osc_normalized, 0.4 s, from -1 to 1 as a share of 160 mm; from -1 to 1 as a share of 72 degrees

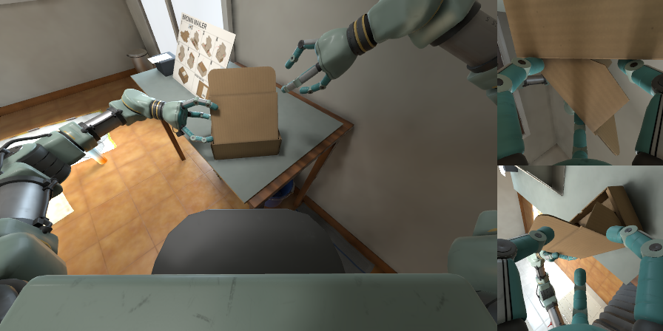R 548 -124 259, 40 57 -72, -75 -24 -61, 72, tips 0 -44 147, 38 22 147, -38 22 146. L 535 116 129, -8 -97 -21, 88 3 -47, 99, tips 0 58 147, 48 -29 147, -50 -30 147. Base. Head 0 54. Camera 98 0 486, 59 0 -81, 0 -100 0

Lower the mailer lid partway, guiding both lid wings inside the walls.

[0.108, 0.286, -0.163, -0.162, -0.255, 0.064, -0.01, 0.000, 0.000, 0.000, 0.000, 0.000, 0.000, 0.000, 0.000, 0.000, 0.001, 0.002, -0.001, 0.000, 0.000, 0.000, -0.54, 0.000, 0.000, 0.000, 0.018, -0.004, -0.009, 0.004, 0.004, -0.006, 0.000, 0.000, 0.000, 0.000, 0.000]
